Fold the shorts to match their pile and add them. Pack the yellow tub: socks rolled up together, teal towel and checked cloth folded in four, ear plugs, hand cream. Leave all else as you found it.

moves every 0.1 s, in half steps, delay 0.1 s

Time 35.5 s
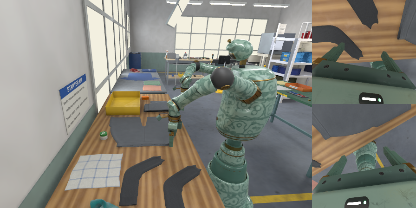C521 R560624564501600500523500597110e591550627 L530634461499600500523500597110e573533423

hold
R501498499
R503498497497502500500
R506500492494506497500
R510500488490512492500e501498501 L503498500
R515498481485518489500e505498509
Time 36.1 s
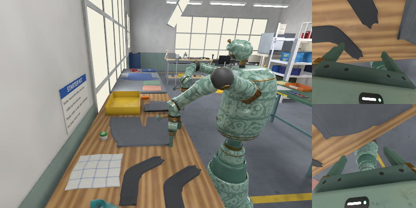C521 R561624563501600498525502597110e591551627 L530634461499600500523500597110e573533423

R518494475481522488500e505502509
R520492471478526485500e508506515
R520488466474532483500e509508516
R519484458471538480500e511506517
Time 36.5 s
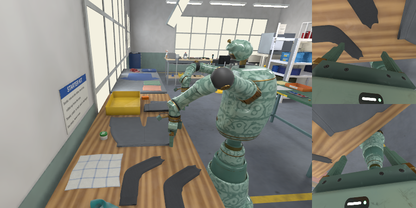C521 R564623558509598484541511591110e592551629 L530634461499600500523500597110e573533423

R518476454469544475500e509502513
R515468451466550469500e513506520
R508460449462556464500e515510522
R499450449459560461500e516512523
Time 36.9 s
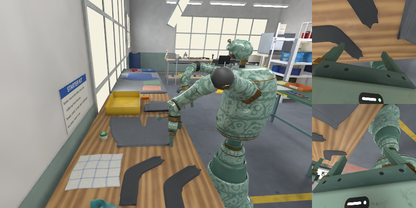C521 R568618548517589458571519568110e594552632 L530634461499600500523500597110e573533423

R488440451458566454500e519512526
R476432456456570448500e517512522
R460426466454574444500e520512525
R447422478455576439500e520514525
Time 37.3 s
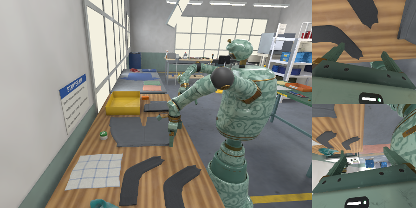C521 R565606537514566426598504522110e597553637 L530634461499600500523500597110e573533423

R431422493452578433500e523516528
R417426510449580427500e524514527
R408436533448582423500e526512525
R401446552447582418500e527514527
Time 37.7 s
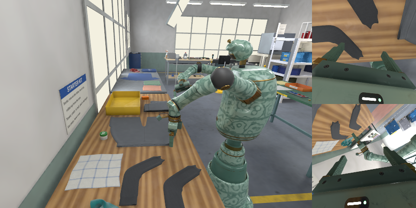C521 R551590536489535407584454472110e602555642 L530634461499600500523500597110e573533423

R398462572444582415500e526516525
R401482590442582415500e530516527
R410500606440582414500
R424520618440580414500
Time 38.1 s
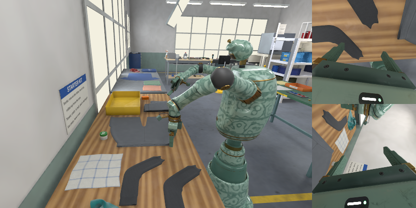C521 R529582550448518416517406469110e607557647 L530634461499600500523500597110e573533423

R441540625442580415500
R460554628443580417500
R483564627444580418500e529506520
R509570622450580421500
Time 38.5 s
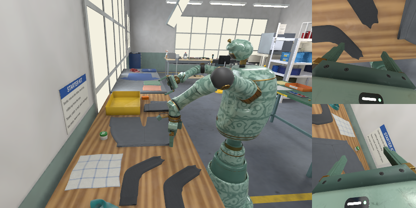C521 R516590577421531447452416523110e614559652 L530634461499600500523500597110e573533423

R533574613455578424500
R551568603461574430500
R567562591468570432500e530492516
R580554579473566435500e529494514
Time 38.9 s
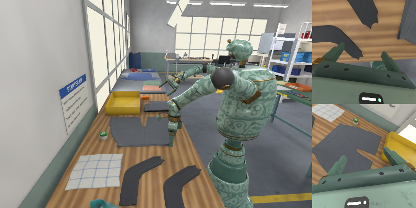C521 R521605601425562477447465577110e621558656 L530634461499600500523500597110e573533423

R590544566480562440500e528490513
R592532554485554446500e521488508
R591522544489546450500e521492508
R589514535492540453500e521492508
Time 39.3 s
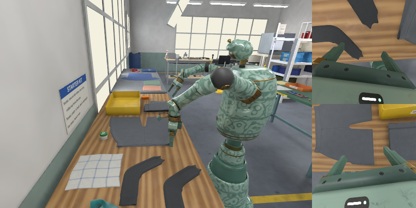C521 R540614616452587493480497598110e627557659 L530634461499600500523500597110e573533423

R584506529495536459500e515492505
R575502523497530464500e515492505
R567500520499524469500e511498503
R557496515498520472500e507496502
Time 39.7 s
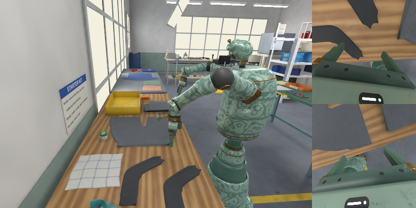C521 R558616623478598498508503600110e632555661 L530634461499600500523500597110e573533423

R550494511500516476500e507496502
R541494509501512480500
R531494507501508486500
R521496505502504490500
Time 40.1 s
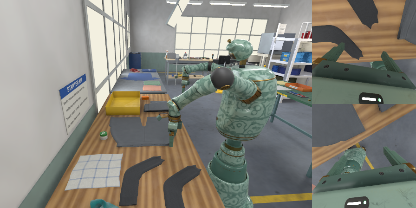C521 R569615625496600499521502598110e634555661 L530634461499600500523500597110e573533423

R511498503500502494500
hold
hold
hold
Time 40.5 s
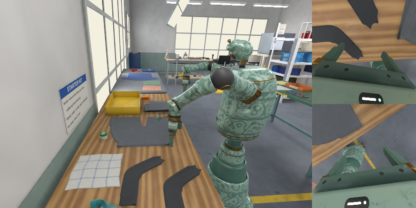C521 R571614626500600500523500597110e635554661 L530634461499600500523500597110e573533423

L499498499
L499496493500498500500
L499492484499494501500
L498488474500490503500
L499484466500488503500
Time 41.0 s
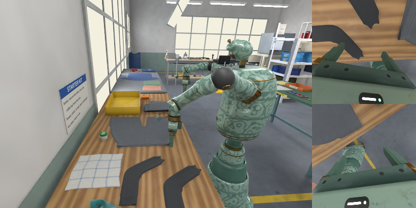C521 R571614626500600500523500597110e635554661 L530633459499600500521500598110e574533422

L501484456500484503500
L504482451500480503500
L507480445500476503500
L510482442501474501500
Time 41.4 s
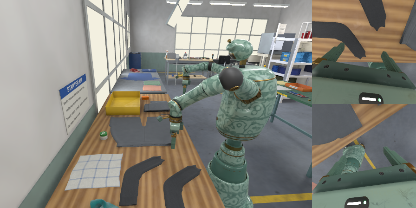C521 R571614626500600500523500597110e635554661 L530629450497600500510500600110e580532416

L515486443504474502500
L519490447506472500500
L525496453507470499500e551522458
L529502463511470498500e553534457
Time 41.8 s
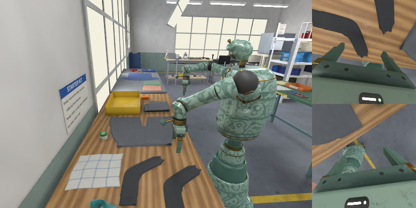C521 R571614626500600500523500597110e635554661 L533626438495600503489497599110e590534407

L531512477516472496500e550544460
L530518491517476495500e546552464
L529524508519478494500e535564470
L526528528522482491500e525574477
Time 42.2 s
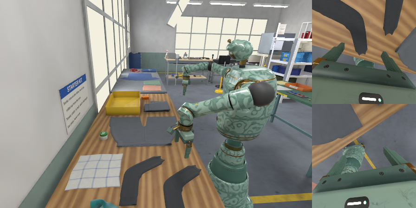C521 R571614626500600500523500597110e635554661 L539628432496599513468486594110e602543398

L522532548523486490500e513578485
Re499498501 L518530567523492490500e502582493
L512524584523498490500e493582501
Re500506500 L507518599522504491500e475580512
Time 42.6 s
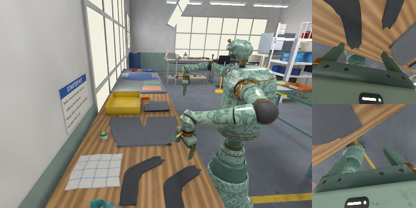C521 R571614626500600500523500597110e635554661 L544635441500596530457473586110e605560395

L505510609519510491500e462572521
L503502616517514492500e449564530
L500488616514520495500e440548538
L503482616510524496500e433538545
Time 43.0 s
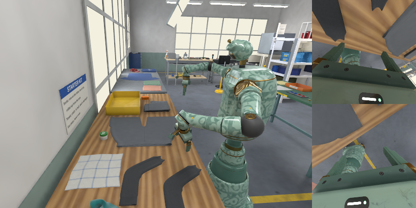C521 R571614626500600500523500597110e635555661 L545638465509590543460464584110e597576399

L505474612504526499500e428524552
L505470604500526503500e428510555
L507468594496528504500e428494558
L508466582493528507500e431480558
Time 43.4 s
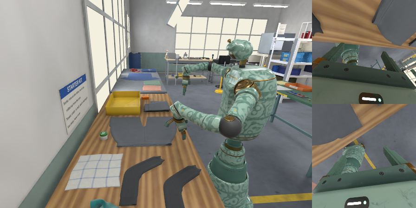C521 R571614626500600500523500597110e635554661 L545633489519588544476461589110e582581410

L507466570488526511500e437472558
L507466558484526512500e442464558
L506468548482524513500e448458559
L503470538482520516500e457450553
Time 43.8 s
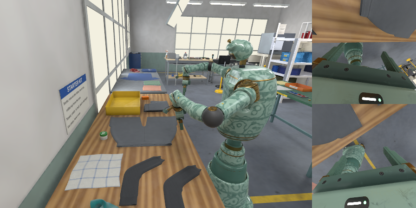C521 R571614626500600500523500597110e635554661 L547626505520593531497469595110e567576423

L502472528482518516500e465448548
R501498499 L499472520481516515500e471448545
L497476514481512515500e477452543
L494478508484510515500e484456533
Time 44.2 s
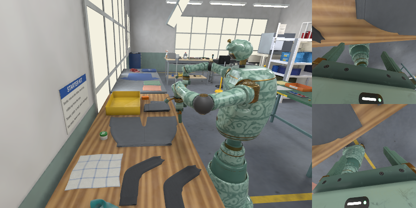C521 R571614626500600500523500597110e635554661 L547620512513598515514483598110e559565434

L494480505485508513500e489460529
L494484503488506511500e492466527
L496488501491506508500e495472518
L497490500493504507500
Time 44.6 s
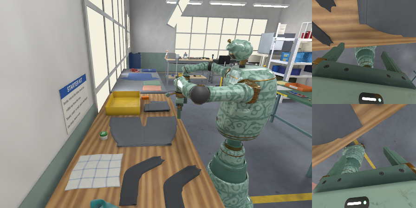C521 R571614626500600500523500597110e635554661 L546616514503600503521496598110e556556441

hold
hold
L500500500
hold
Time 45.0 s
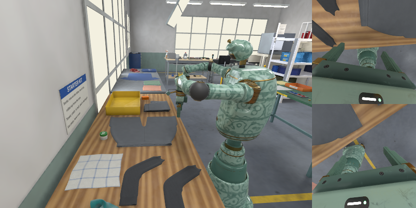C521 R571614626500600500523500597110e635555661 L545614514501600500523500597110e556553443

hold
hold
B501495503
B502487509
L501498504 B504477515
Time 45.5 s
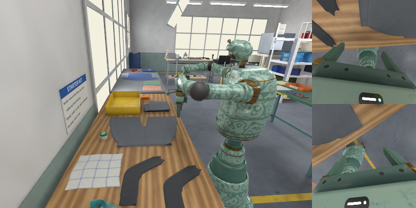C521 R571614626500600500523500597110e634555662 L545614514501600500522500597110e556553443

L501498504499500501500 B506468521
L501498504 B507460527
B509453532
B510447535
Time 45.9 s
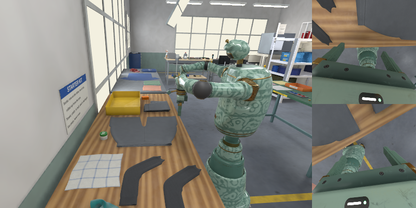C521 R566614634500600500516500599110e627555674 L547614521500600500516500599110e562553451

B510444537
B511443538
B511443538
B511444537
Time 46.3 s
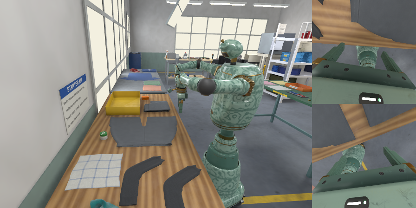C521 R555614648500600500505500600110e611555694 L549614534500600500505500600110e571553465

B510448534
B508455530
B507462525
B505470520
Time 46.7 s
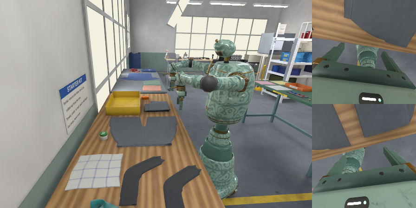C521 R543615660500600499495501600110e594555711 L549614546500600500495500600110e579553479

B503480514
B502490506
hold
hold
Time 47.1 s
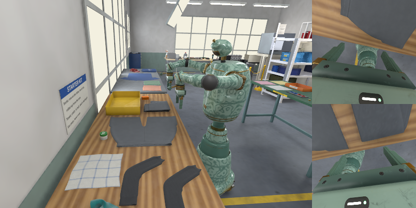C521 R538615665500600500491501600110e587555718 L548614550500600500491500600110e581553486

hold
hold
hold
hold
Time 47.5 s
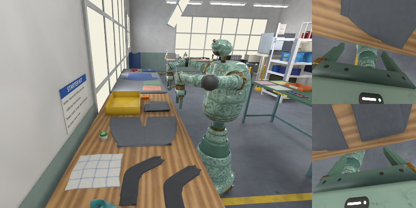C521 R538614664500600500491500600110e587555718 L548614550500600500491500600110e581553486

hold
B501500501
B503500502
B506501503
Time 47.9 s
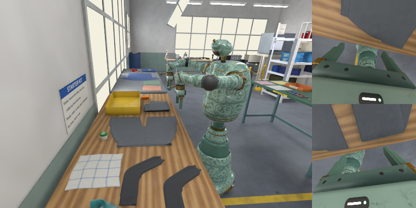C521 R538614664500600500491500600110e586555718 L548614550500600500491500600110e581553486

B509502504
B512502506
B514502507
B516503508
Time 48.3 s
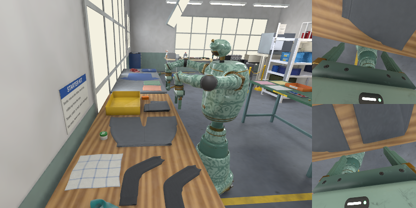C521 R533614662500600500489500599110e581555716 L545614547500600500489500599110e579553484

B519503510
B521503511
B523504512
B525504513
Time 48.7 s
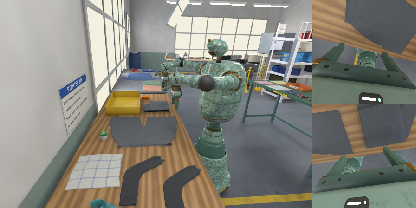C521 R523614656500600500487500599110e570555712 L539614542500600500487500599110e574553480

B526504513
B527505514
B527505514
B528505514
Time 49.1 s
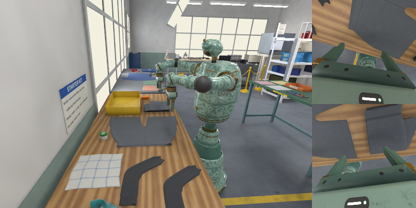C521 R510614648500600500483500598110e554555706 L530614535500600500483500598110e568553474

B528505515
B528505515
B527504514
B526504513
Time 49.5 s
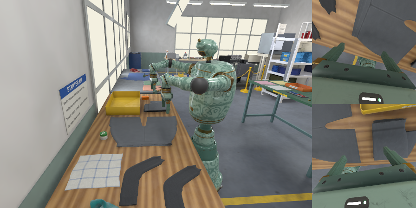C521 R496614639500600500478500598110e537555698 L521614526500600500478500598110e561553467

B526504513
B524504512
B522504512
B521504511
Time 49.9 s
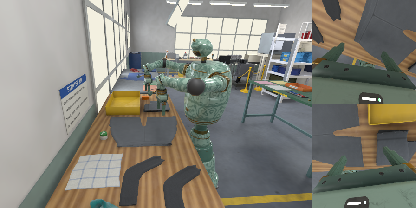C521 R483614630500600500474500597110e523555691 L513614519500600500474500597110e556553461

B519503509
B516503508
B513502507
B511502506
